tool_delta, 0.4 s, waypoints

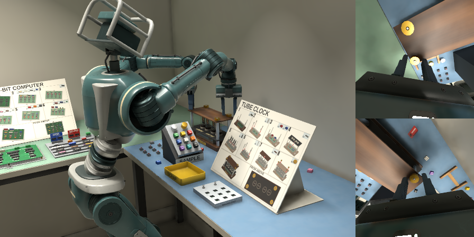R 197 554 1928, 0 100 0, 100 0 -9, 37. L 35 557 2078, -1 100 0, -15 0 -99, 37. Base. Camera 1512, -2 28 96, 100 5 0

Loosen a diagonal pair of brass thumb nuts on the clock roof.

R500500501500500500493 L500500501500500501493 B500500500
